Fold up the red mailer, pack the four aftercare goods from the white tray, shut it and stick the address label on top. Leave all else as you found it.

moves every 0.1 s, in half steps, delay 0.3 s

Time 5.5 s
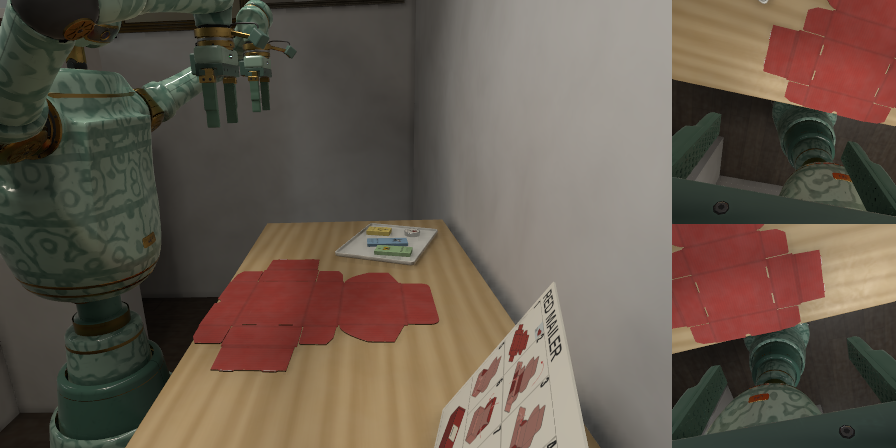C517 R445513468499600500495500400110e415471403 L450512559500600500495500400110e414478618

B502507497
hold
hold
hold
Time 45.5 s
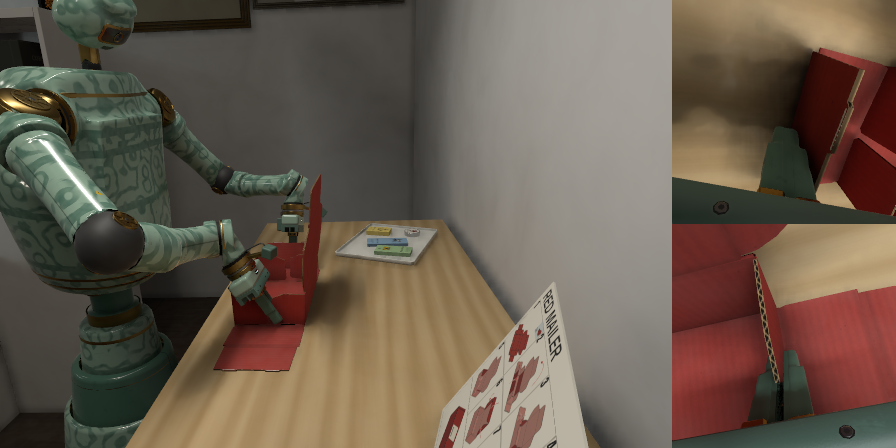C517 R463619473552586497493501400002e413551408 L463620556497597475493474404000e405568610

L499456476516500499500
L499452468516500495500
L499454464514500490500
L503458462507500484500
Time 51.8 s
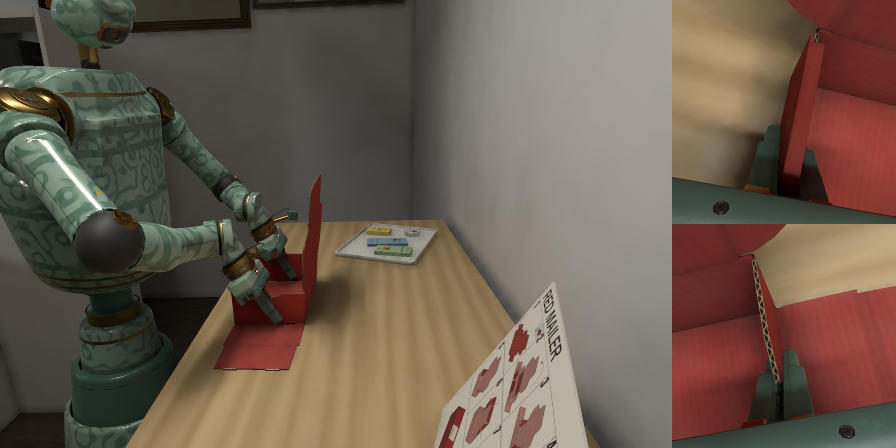C517 R463619473552585497493501400002e413551409 L466619532548587498493501400010e410571598

hold
R500508498498500498528
hold
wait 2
R500504500 L502518500500500496500
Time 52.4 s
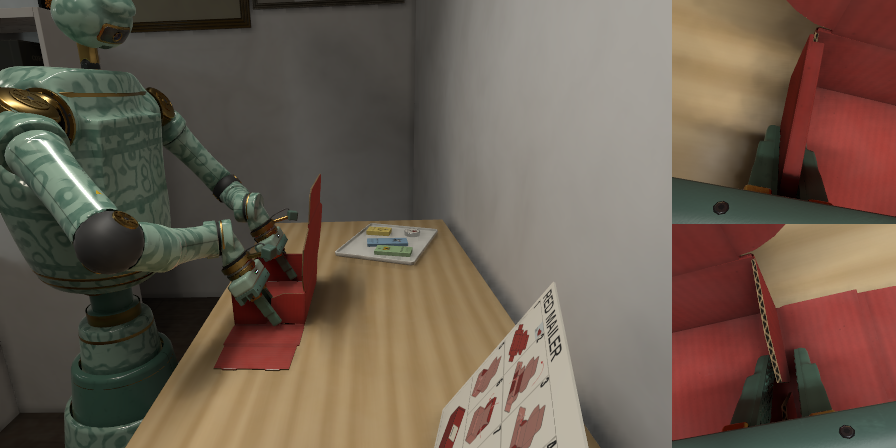C517 R463619473552585497493501400030e413551409 L466619532548588498493501400009e410571598

R500496500 L502508500498500496500
R494476500 L502502500
R482448501500500500500
R470426501500500504500e505472482 L502502498
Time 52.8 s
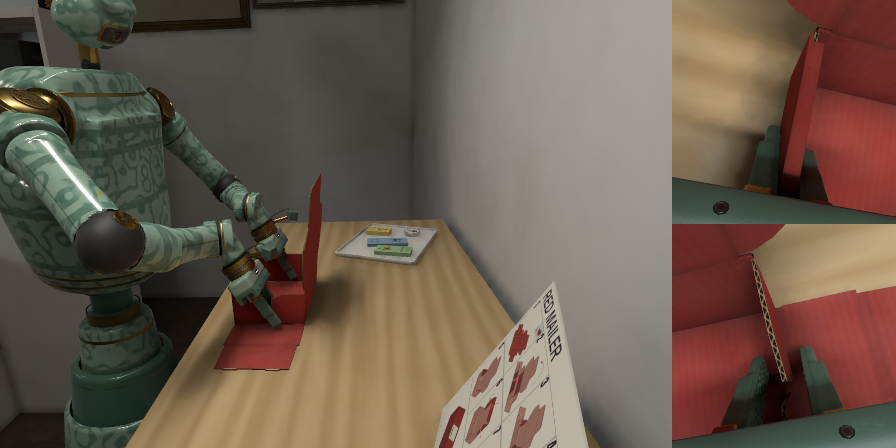C517 R463619473552586497494500400030e413551409 L466619532548588497493501400009e410572599

R462408497e509460478
R467428471500500512500e497456462
R478478425501502530500
R487516396503502540500
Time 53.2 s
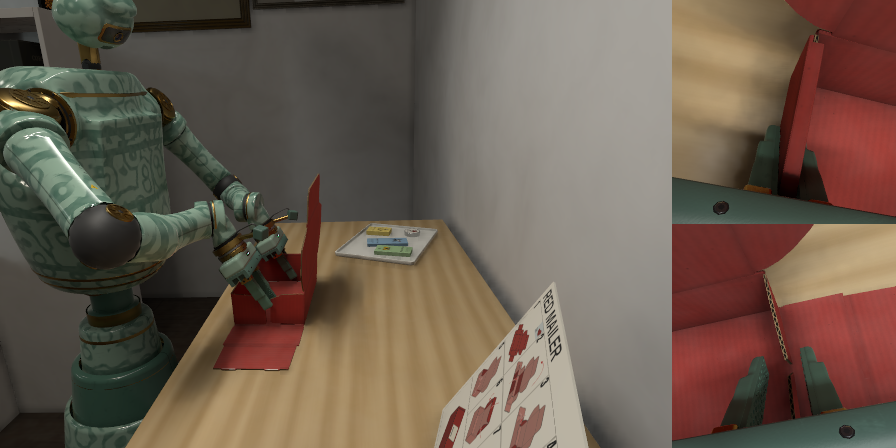C517 R457603473551586497494500400030e414546404 L466619532548587497493501400009e410571599

R492528386503500540500
R494532386501500540470
R494532384501502540500
R495540400503502534500
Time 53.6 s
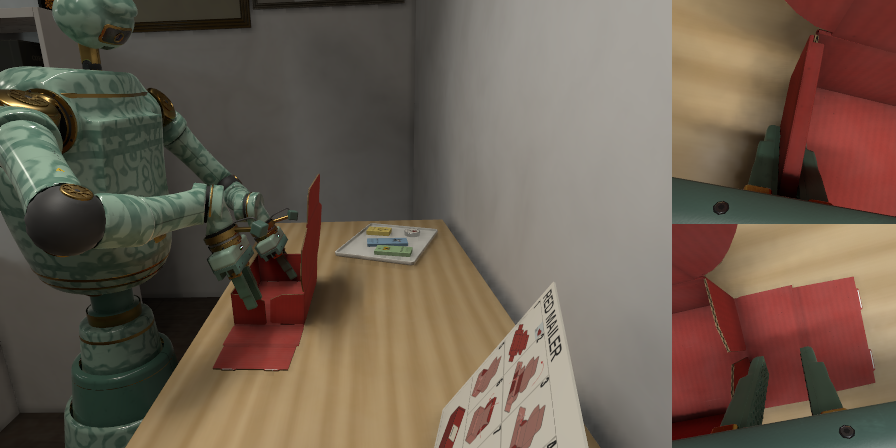C517 R453603453528596498494500400030e405536391 L466619532549587497493501400009e410572599

R495556424503500526500
R496562452499500516500
R497554480
R498542496
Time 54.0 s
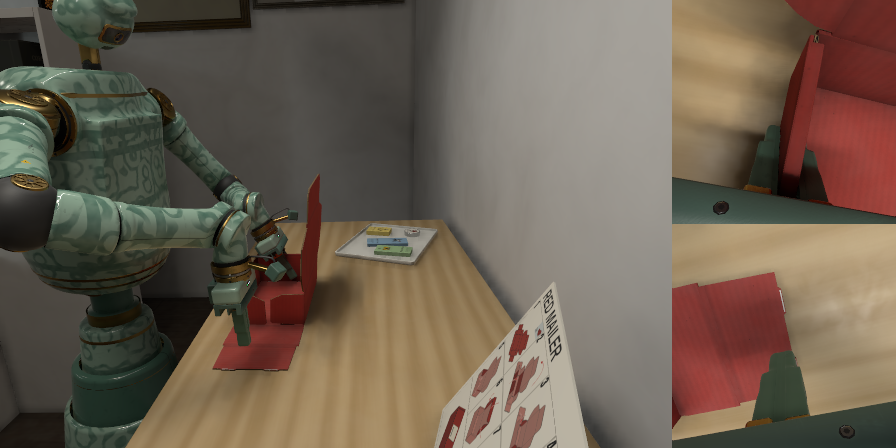C517 R453613431502600501493501400000e400534386 L466619532548587497493501400009e410572599

R500528500500498500500
R500516500
hold
hold
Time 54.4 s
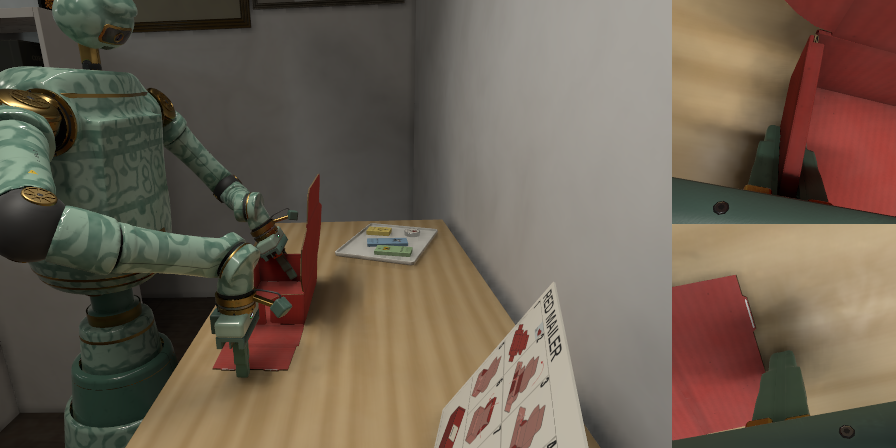C517 R452622428499600500494500400000e400538388 L466619532549587497493501400009e410572599

R500506510 L500504500500500498490
R501502518
R501502524500500500500
R501498520
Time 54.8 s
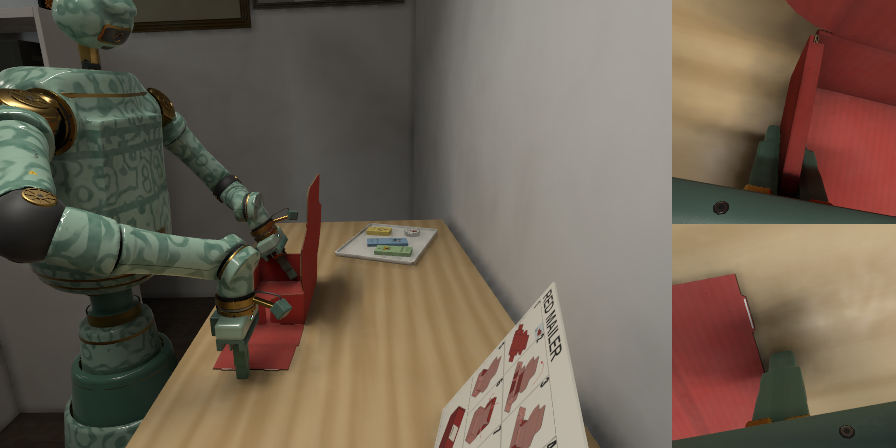C517 R452622429500600500494500400000e400538388 L466619532548587497493500400009e410572599

R502488514
R502476512
R500470514 L500502498
R499466520
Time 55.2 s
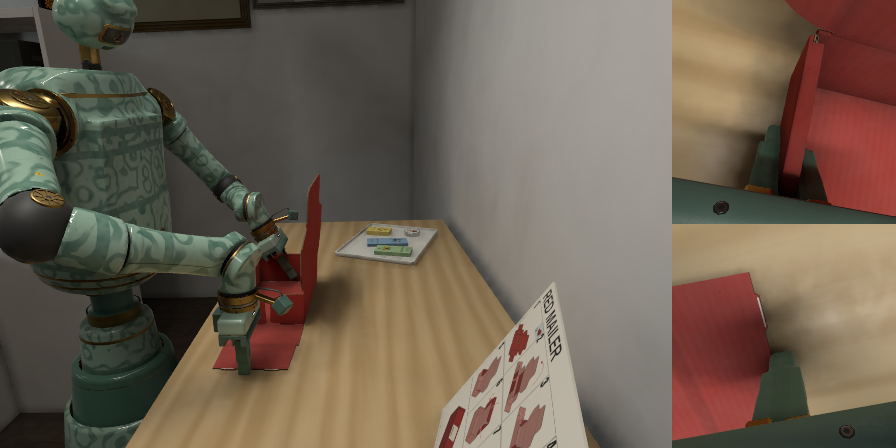C517 R453621431499600499494499400000e402538389 L466619532548588497493501400009e410572599

R501464524
R501466528
R503468536
R503476534
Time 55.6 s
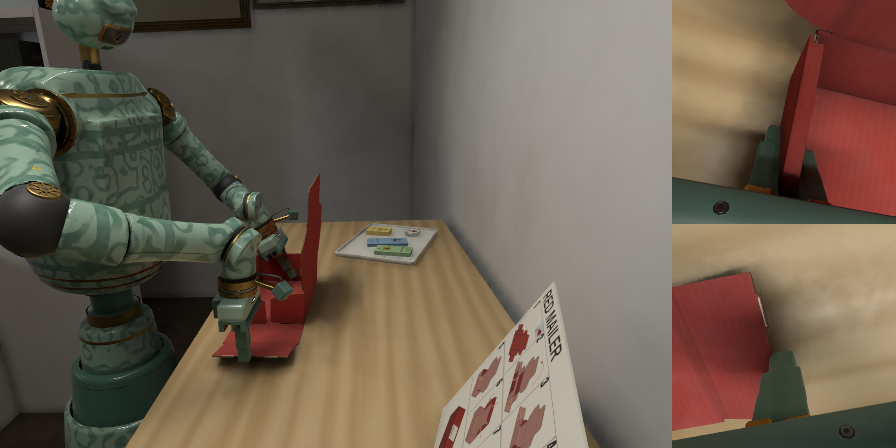C517 R453614433499600498493498400000e402535388 L466619532548588497493501400009e410571599

R498502496
R495534456
R495556456506500500500
R497560484510500498500
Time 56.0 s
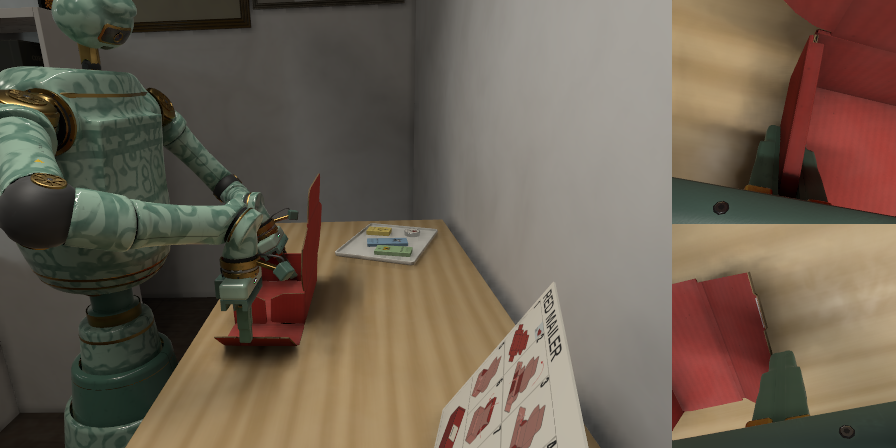C517 R453610436499600499494499400000e403534388 L466619533548588497493501400009e410571599

R498540506514500498500
R500514512516500499500
R502486514518500499500
R501466520518500499500
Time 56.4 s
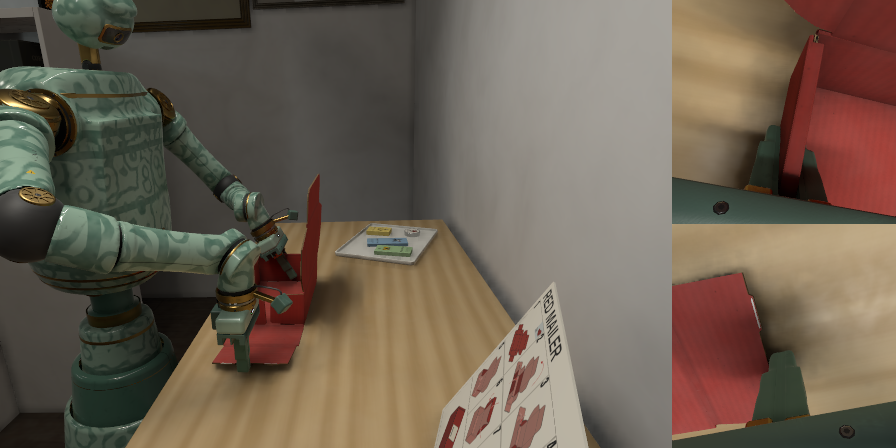C517 R453621431499600506494506400000e399538388 L466619532548588497493500400009e410572599

R501456534520500499500
R500454546522500499500
R502458560524500499500
R504472566520500499500e510496504
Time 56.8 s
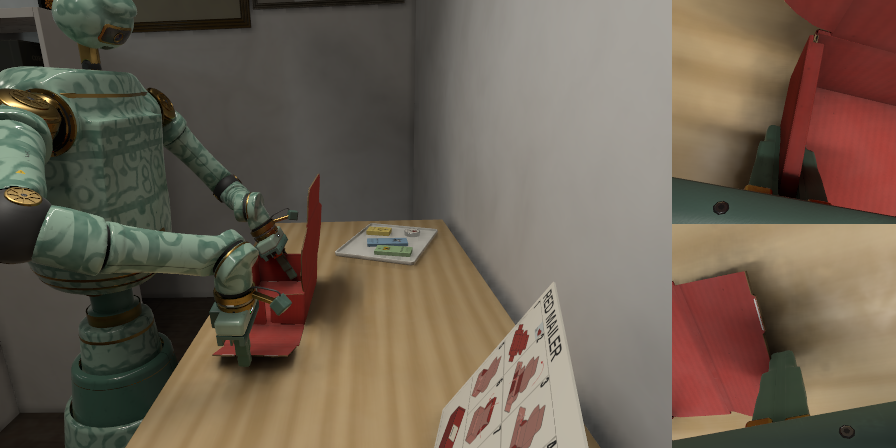C517 R453616434501598519493519402000e397536385 L466619532548588497493501400009e410572599

R504492560516500499500
R502512546512500500500
R499538526502498500500
R500556510492498500500
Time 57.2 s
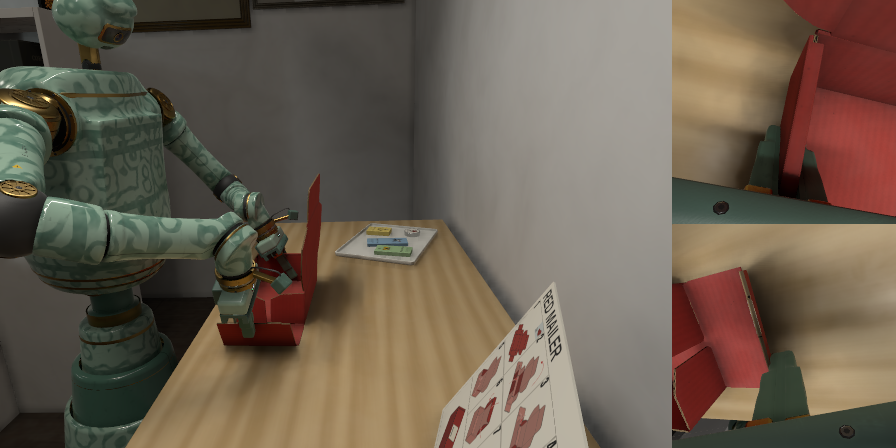C517 R454609446502594533493533406000e398536386 L466619532548588497493501400009e410571599

R498550506482500501500
R500530508474500501500
R502500512476500501500
R502476512480500501500
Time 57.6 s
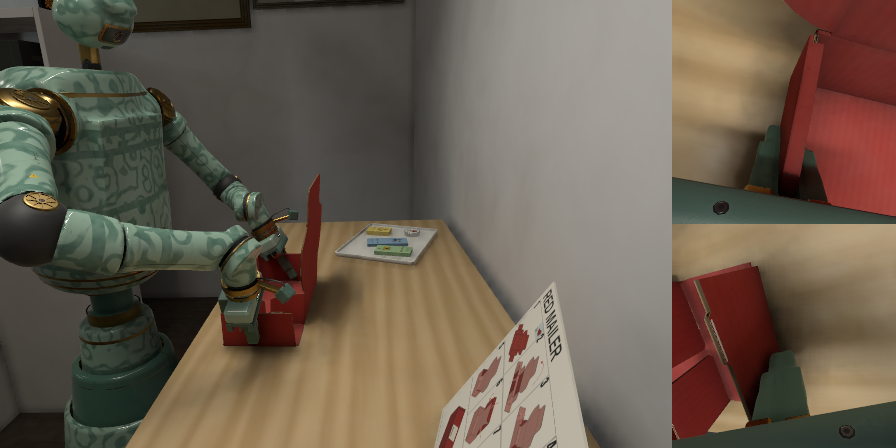C517 R454618449501596528493528404000e401540390 L466619532548588497492501400009e410571599

R501462518482500501500
R503454524482498499500
R503452532484498495500
R505452536484500491500
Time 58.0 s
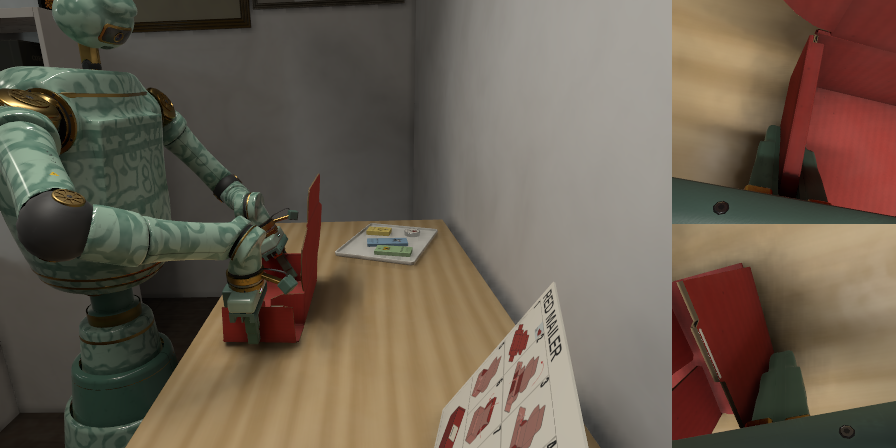C517 R454615451500599511493511401000e408539394 L466619532548588497493501400009e410571599

R507458538490500486500
R511462538499500480500
R513466540501500476500 L500502494498500496500
R515466541499500472500
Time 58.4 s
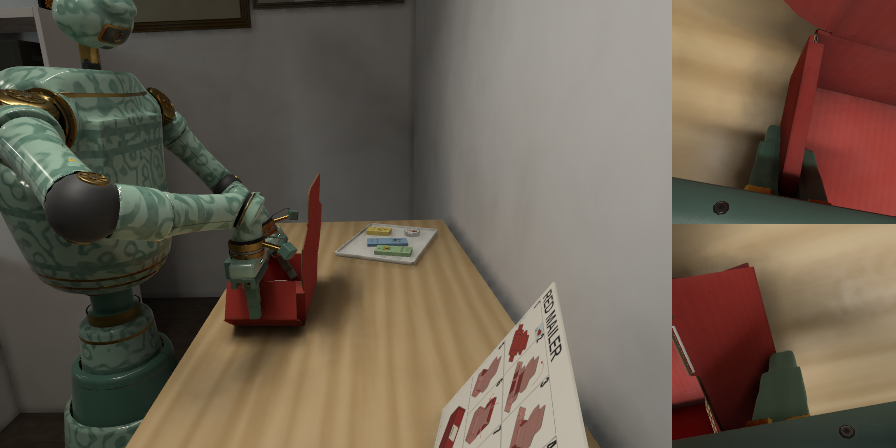C517 R455605458506600499494499400000e414534398 L466619533548588498493501400009e410571599

R515466535499500466500
R513470526499500464540
R511478530499500466500
R513490536499500470540
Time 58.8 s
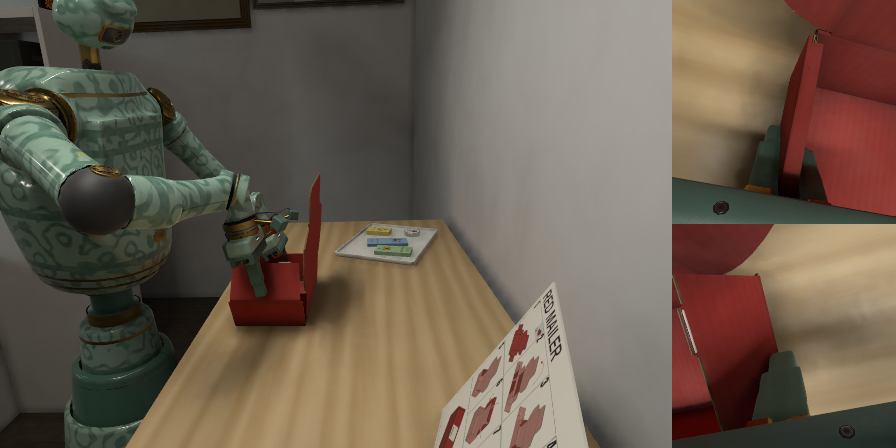C517 R457597466527596498494499400000e417533400 L466619532548587497493501400009e410571599

R513512544499500478534
R511528544498498486500
R505522526e511514524
R500508508
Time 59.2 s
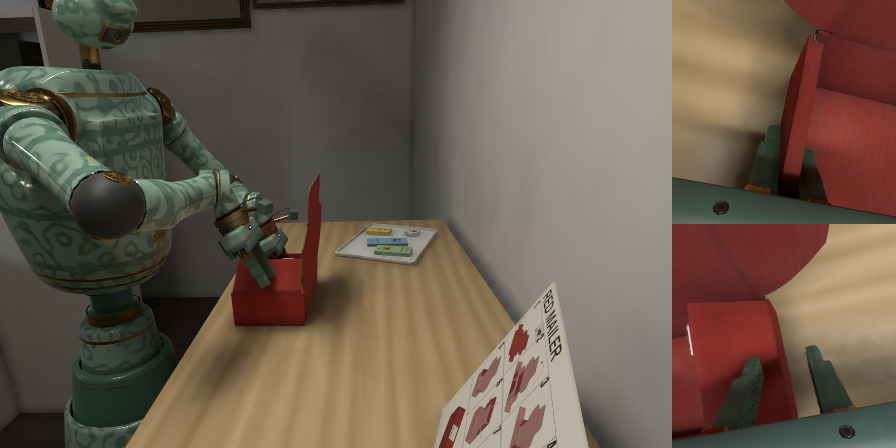C517 R460596474547588497493500400064e419538405 L466619532548587497493501400009e410571599

hold
hold
R500520506
R500540512500500500497
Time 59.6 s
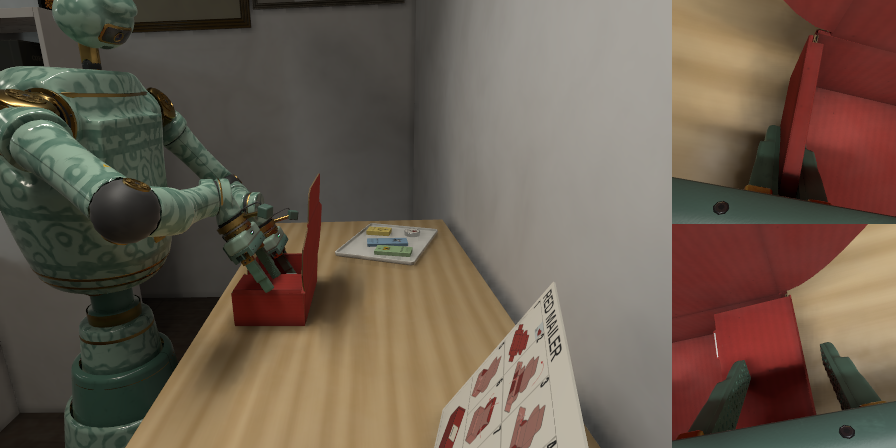C517 R461599477549587497494500400065e421540408 L466619532548587497493501400009e410571599

R500546506
R498542496500500500493
R498538490
R498536488500500500489
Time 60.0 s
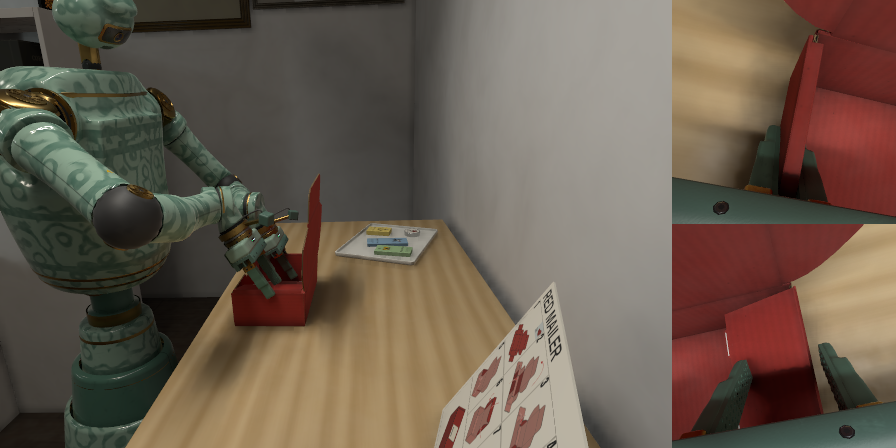C517 R461605479549587496493500400062e420544411 L466619532548588497493501400009e410571599

R498532486
R496526488500498500488
R498516490
R498508488500500500468
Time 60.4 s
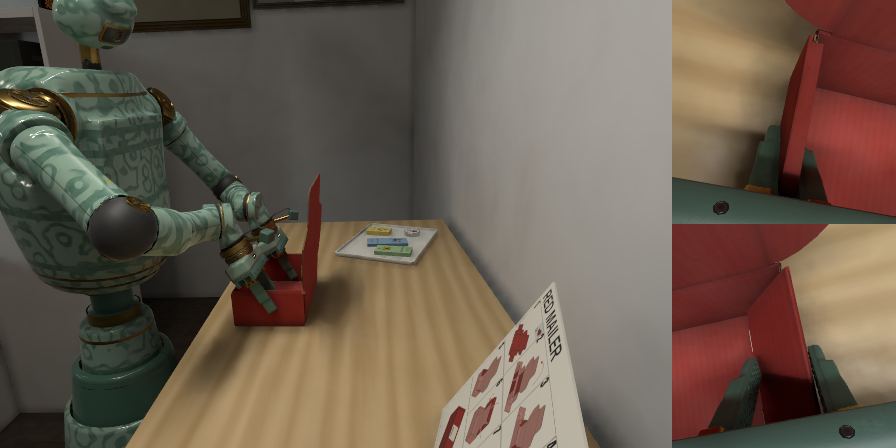C517 R461613476550587496493500400044e417547410 L466619532548588497493500400009e410571599

R498504488
R498500496
R500500500498500502500
R500500502
